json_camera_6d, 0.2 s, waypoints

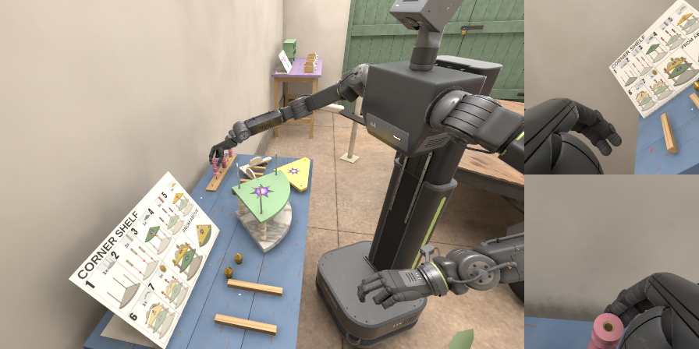R -224 -55 1222, -24 96 11, -85 -26 45, 19, tips 13 22 104, 20 53 105, 6 53 106, -8 35 49, -18 34 45. L 241 274 569, -47 75 47, 88 37 29, 36, tips 13 -15 104, 20 -63 105, 5 -63 105, -9 -34 56, -18 -33 50. Base. Camera 729, -4 -83 -55
{"right": {"position": [-0.224, -0.055, 1.222], "rotation": [-0.466, -0.017, -0.885, -0.851, -0.263, 0.454], "gripper": 0.019, "thumb": [0.013, 0.022, 0.104], "index": [0.020, 0.053, 0.105], "middle": [0.006, 0.053, 0.106], "ring": [-0.008, 0.035, 0.049], "little": [-0.018, 0.034, 0.045]}, "left": {"position": [0.241, 0.274, 0.569], "rotation": [-0.049, -0.550, 0.834, 0.883, 0.366, 0.293], "gripper": 0.036, "thumb": [0.013, -0.015, 0.104], "index": [0.020, -0.063, 0.105], "middle": [0.005, -0.063, 0.105], "ring": [-0.009, -0.034, 0.056], "little": [-0.018, -0.033, 0.050]}, "base": [0.000, 0.000, 0.000]}

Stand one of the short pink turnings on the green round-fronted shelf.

{"right": {"position": [-0.196, -0.084, 1.178], "rotation": [-0.381, 0.006, -0.924, -0.905, -0.205, 0.372], "gripper": 0.004, "thumb": [0.013, 0.030, 0.103], "index": [0.019, 0.051, 0.105], "middle": [0.005, 0.048, 0.104], "ring": [-0.008, 0.035, 0.049], "little": [-0.018, 0.034, 0.045]}, "left": {"position": [0.241, 0.273, 0.569], "rotation": [-0.049, -0.549, 0.834, 0.883, 0.366, 0.293], "gripper": 0.036, "thumb": [0.012, -0.015, 0.104], "index": [0.020, -0.063, 0.105], "middle": [0.005, -0.063, 0.105], "ring": [-0.009, -0.034, 0.056], "little": [-0.017, -0.033, 0.050]}, "base": [0.000, 0.000, 0.000]}
